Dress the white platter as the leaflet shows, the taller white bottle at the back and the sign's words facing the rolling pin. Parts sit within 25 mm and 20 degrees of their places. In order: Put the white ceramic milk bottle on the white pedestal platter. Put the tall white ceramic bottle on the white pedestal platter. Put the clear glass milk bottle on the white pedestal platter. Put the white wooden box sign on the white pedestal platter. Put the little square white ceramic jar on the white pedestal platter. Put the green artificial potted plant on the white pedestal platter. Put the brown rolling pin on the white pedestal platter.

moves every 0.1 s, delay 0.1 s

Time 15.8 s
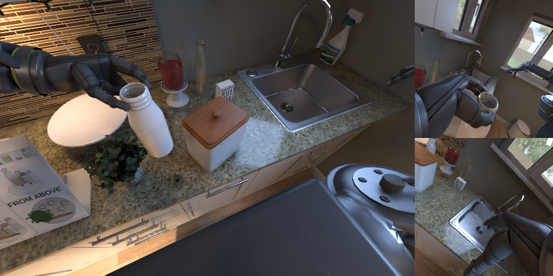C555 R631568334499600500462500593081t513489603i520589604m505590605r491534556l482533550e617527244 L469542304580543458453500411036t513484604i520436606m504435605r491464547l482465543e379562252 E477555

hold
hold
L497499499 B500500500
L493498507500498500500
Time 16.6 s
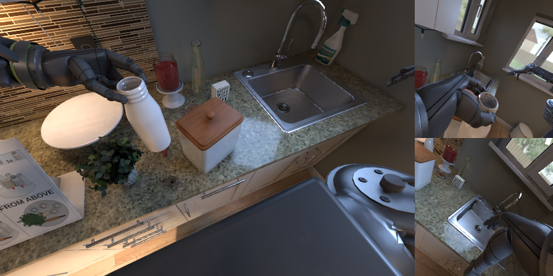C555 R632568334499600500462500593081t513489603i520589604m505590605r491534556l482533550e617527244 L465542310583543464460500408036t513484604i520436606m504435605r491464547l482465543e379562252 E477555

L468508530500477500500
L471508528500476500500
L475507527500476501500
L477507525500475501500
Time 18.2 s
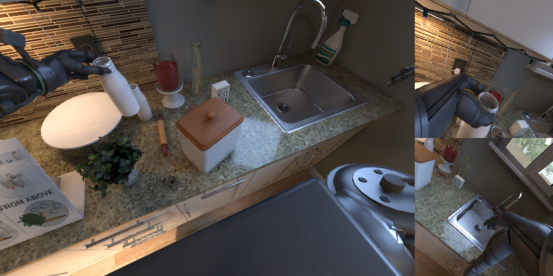C555 R632568334500600500462500593081t513489603i520589604m505590605r491534556l482533550e617527244 L433555346570544556563499422036t513485604i519436605m505435605r491464547l482465543e376560244 E477555

L473517510500475500500
L472519507500475500500
L471521506500476501500
L470522508500476501500
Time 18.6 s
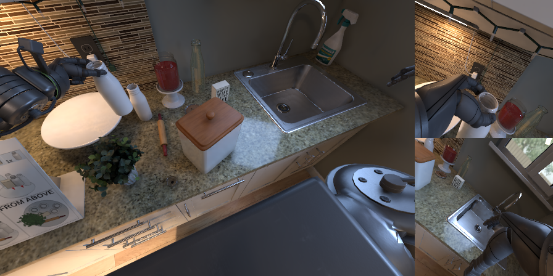C555 R632568334500600500462500593081t513489603i520589604m505590605r491534556l482533550e617527244 L423561351552544573582498442036t513485604i519436605m505435605r491464547l482465543e378564247 E477555

L468522512500475501500
L468520520500475500500
L467518528500475500500e512494528
L467515535500476500500e511476532
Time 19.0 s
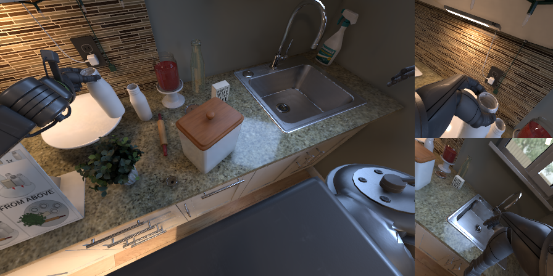C555 R632568334500600500462500593081t513489603i520589604m505590605r491534556l482533550e617527244 L412569357530545584594499467036t512484604i519436605m505435605r491464547l482465543e381568253 E477555

L466512539500478501500e515468538
L467508540501480501500e518475536
L469506538500483501500e521483534
L473506535500487501500e522485532
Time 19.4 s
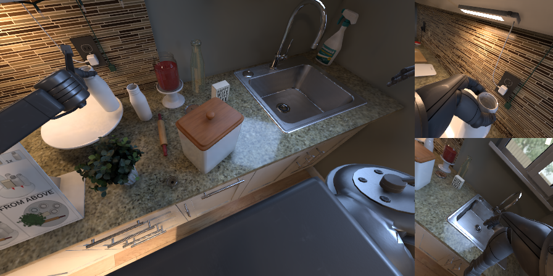C555 R632568334500600500462500593081t513489603i520589604m505590605r491534556l482533550e617527244 L401573370509545589600499490036t512484604i519436605m505435605r491464547l482465543e386559264 E477555

L476505532500490500500e521482528
L480504527500493500500e520482526
L482503523501494500500e518485520
L486504517e515489516
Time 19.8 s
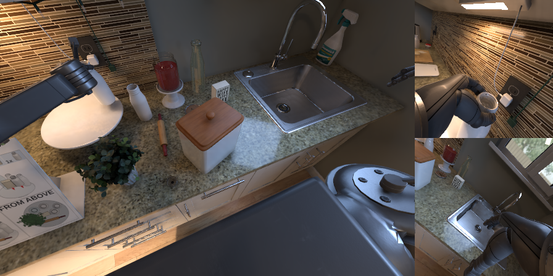C555 R632568334500600500462500593081t513489603i520589604m505590605r491534556l482533550e617527244 L393576381499546589600499501036t512484604i519436605m505435605r491464547l482465543e393554272 E477555

L490505512e512494512
L494504506e508496509
hold
hold
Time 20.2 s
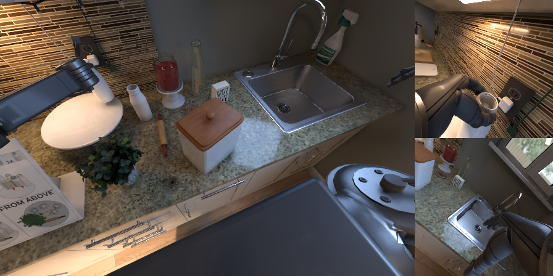C555 R632568334500600500462500593081t513489603i520589604m505590605r491534556l482533550e617527244 L390578386497545589600499504036t512484604i519436605m505435605r491464547l482465543e396553275 E477555

hold
hold
hold
hold
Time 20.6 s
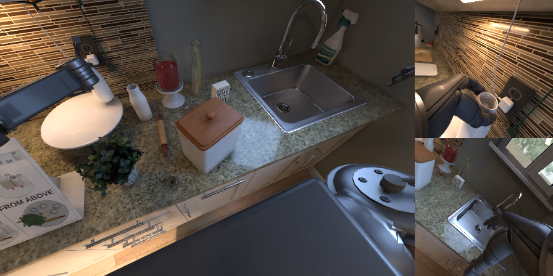C555 R632568334500600500462500593081t513489603i520589604m505590605r491534556l482533550e617527244 L390578386497545589600499504036t512484604i519436605m505435605r491464547l482465543e396552275 E477555

L499503499
L499506500500500501500e504499504
L499509500e504498503
L499509499e504498505
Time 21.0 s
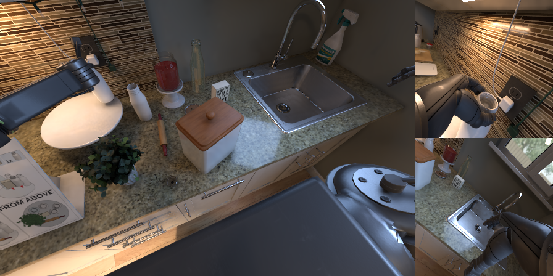C555 R632568334500600500462500593081t513489603i520589604m505590605r491534556l482533550e617527244 L389580386497545589600500504036t512484604i519436605m505435605r491464547l482465543e397552276 E477555

L499509498
L499506498i500508499
L499503498
hold
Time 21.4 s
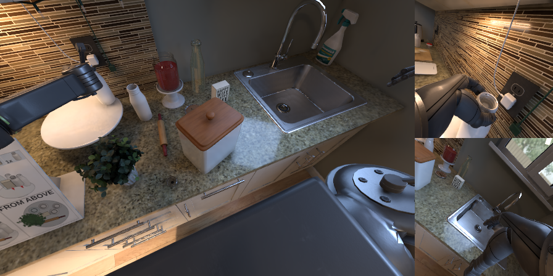C555 R632568334499600500462500593081t513489603i520589604m505590605r491534556l482533550e617527244 L389583386497545589600500504036t512484604i519436605m505435605r491464547l482465543e397552276 E477555

hold
L500499498
hold
hold
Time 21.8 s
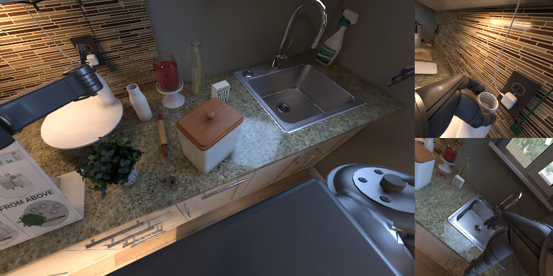C555 R632568334499600500462500593081t513489603i520589604m505590605r491534556l482533550e617527244 L389583386497545589600500504036t512484604i519436605m505435605r491464547l482465543e397553276 E477555

hold
Lt502484497i500506499m500510497
Lt501495499i500502500m500504499
Lt500501500i500499500m500499500
Lt500501500m500499500
Lt500501500i500498500m500498500
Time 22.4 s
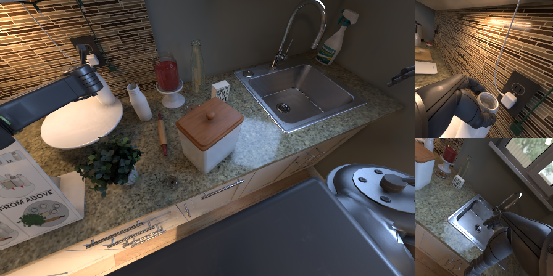C555 R632568334499600500462500593081t513489603i520589604m505590605r491534556l482533550e617527244 L389583387497545589600500504040t512487604i520435605m505434605r491464547l482465543e397552276 E477555

Lt500502500i500497500m500498500
Lt500506500i500494500m500494500r500501501l500500501
Lt500511500i500490500m500490500r500501504l500501503
Lt500514500i500486500m500486500r500501503l500501502
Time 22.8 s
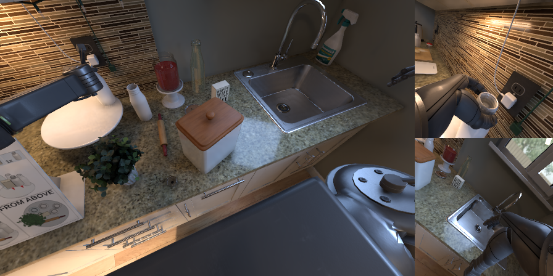C555 R632568334499600500462500593081t513489603i520589604m505590605r491534556l482533550e617527244 L389583387497545589600500504052t512492605i520428606m505428605r491465549l482466544e397552276 E477555

Lt500515500i500486500m500486500r500501506l501501504
Lm500491500r500501504
Lr500501504l501501503
L500499497r500500502l500501502
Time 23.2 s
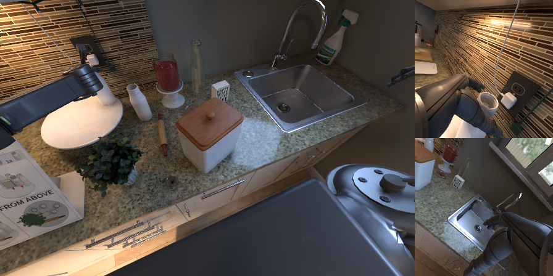C555 R632568334499600500462500593081t513489603i520589604m505590605r491534556l482533550e617527244 L389583387497545589600500504080t512507604i520414605m506414605r492466554l482467548e397552276 E477555

L500497493
L500494486l500500501
L501490477
L504488470e480486481
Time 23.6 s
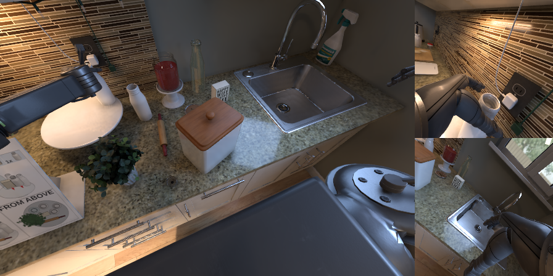C555 R632568334499600500462500593081t513489603i520589604m505590605r491534556l482533550e617527244 L390581383497545589600500504080t512507604i520414605m506414605r492466555l482467550e394551274 E477555

Re500498502 L511489463498501498500e480477478
L520494459496503496500e482472478
L532502463492506494500e487476482
L542508470489509493500e494481490
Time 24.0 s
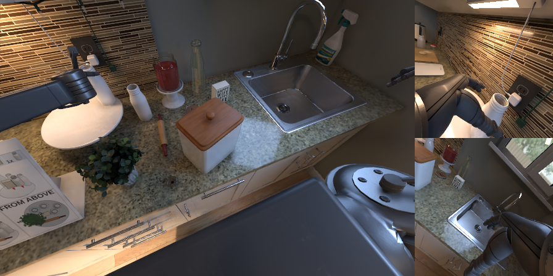C555 R632568334499600500462500593081t513489603i520589604m505590605r491534556l482533550e617526244 L396579371501548588600497501080t512507604i520414605m505414605r492466555l482467550e388544267 E477555

L547513480489510495500e503483501
L548515488492510499500e510486510
L545517494495508503500e517484517
L540518496498507506500e520488520
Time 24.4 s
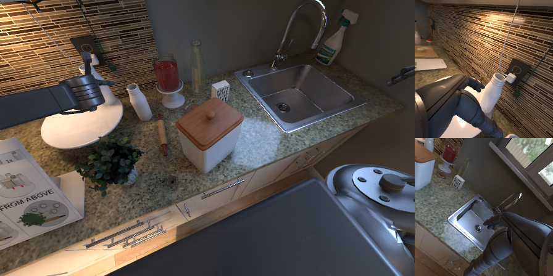C555 R632568334499600500462500593081t513489603i520589604m505590605r491534556l482533550e617526244 L413585366511557582599495490080t512507604i520414605m505414605r492466555l482467550e390539269 E477555

L534518499499505506500e522493522
L528518502500503504500e522496521
L520517507e521501520
L512515510e517504516
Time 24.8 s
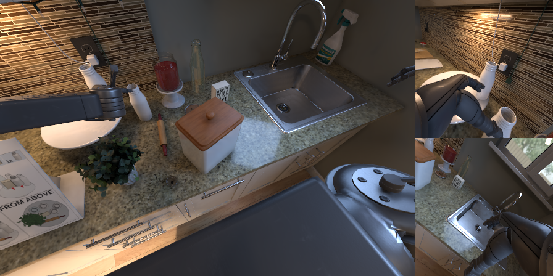C555 R632568334500600500462500593081t513489603i520589604m505590605r491534556l482533550e617526244 L422591367511557581599500486080t512507604i520414605m505414605r492466555l482467550e397537275 E477555

L505510509
hold
hold
hold
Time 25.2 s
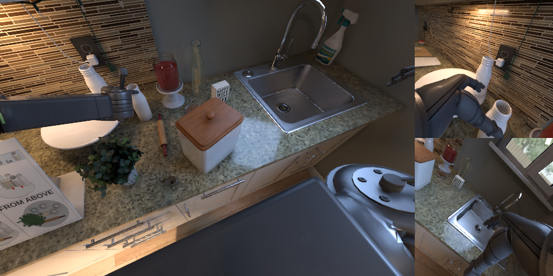C555 R632568334500600500462500593081t513489603i520589604m505590605r491534556l482533550e617526244 L423593369511557581599500486080t512507604i520414605m505414605r492466555l482467550e399538278 E477555

L500499498
hold
hold
L501505507t500496500i500501500m500502500
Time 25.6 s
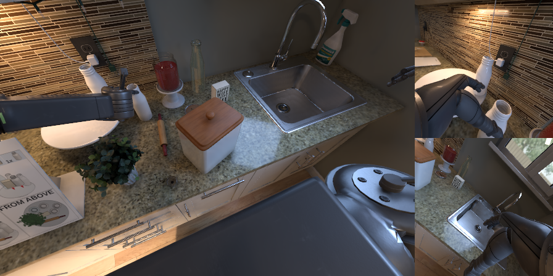C555 R632568334499600500462500593081t513489603i520589604m505590605r491534556l482533550e617526244 L423593370511557581599500486080t512507604i520414605m505414605r492466555l482467550e400538278 E477555

L502510515t500494500i500503500m500505500
L503514520i500503500
L504515521t500495500i500504500m500505500
L503514519t500495500i500504500m500505500
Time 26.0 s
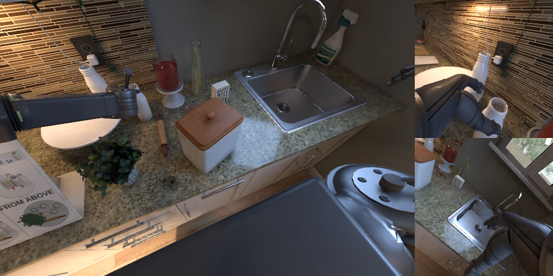C555 R632568334500600500462500593081t513489603i520589604m505590605r491534556l482533550e617526244 L424598376511557581599500486068t512500604i520419606m505420605r492466555l482467550e404542282 E477555

L502512517t500494500i500504500m500505500
L502510513t500494500i500503500m500505500
L501507510t500495500i500503500m500505500
L501504506t500495500i500503500m500505500
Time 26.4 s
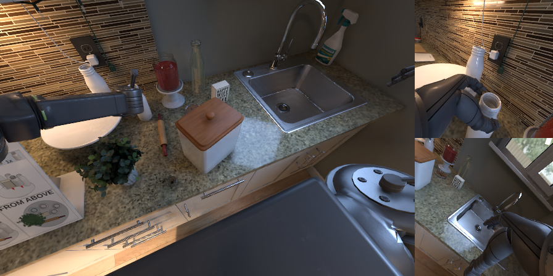C555 R632568334500600500462500593081t513489603i520589604m505590605r491534556l482533550e617526244 L425601381511557581599500486057t512494604i519423606m505426605r492466555l482467550e408546285 E477555

Lt500495500i500503500m500505500
L500500500t500496500i500503500m500505500
Lt500496500i500503500m500505500
Lt500496500i500503500m500505500
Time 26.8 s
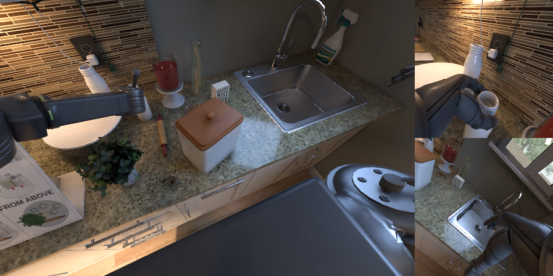C555 R632568334499600500462500593081t513489603i520589604m505590605r491534556l482533550e617526244 L425602382511557581599500486046t512488604i519427606m505432605r492466555l482467550e409547285 E477555

Lt500496500i501503500m500501500
Lt500496500i501503500m500499500
Lt500493500i500507500
Lt500497500i500511500
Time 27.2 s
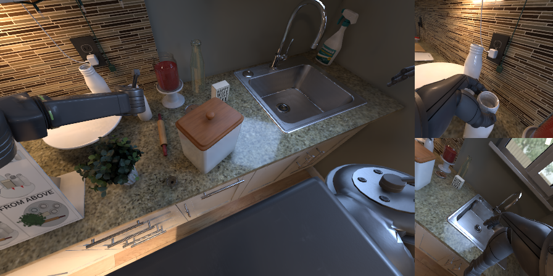C555 R632568334499600500462500593081t513489603i520589604m505590605r491534556l482533550e617526244 L425602382511557581599500486040t512484604i520431606m505431606r492466555l482467550e409547285 E477555

Lt500501500i500512500
Lt501495499i500501499m500504499
Lt501483497i499502499m500507499r500500498l500499498
Lt502475494i498505499m500510498l501500498
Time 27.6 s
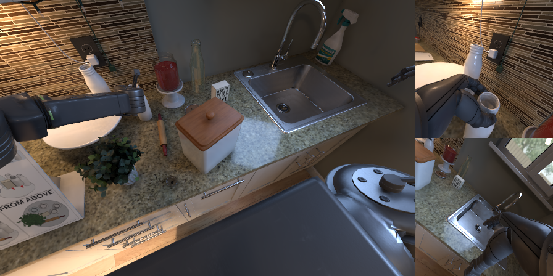C555 R632568334499600500462500593081t513489603i520589604m505590605r491534556l482533550e617526244 L425602382511557581599500486038t513484604i520433606m505433605r492466555l482467549e409547285 E477555

Lt502479495i499509499r500500497l501500498
L499497498t502480494i499512498m500512497l501500498
L499494498r500500498
L499489498r500500498l500500498
L499484498
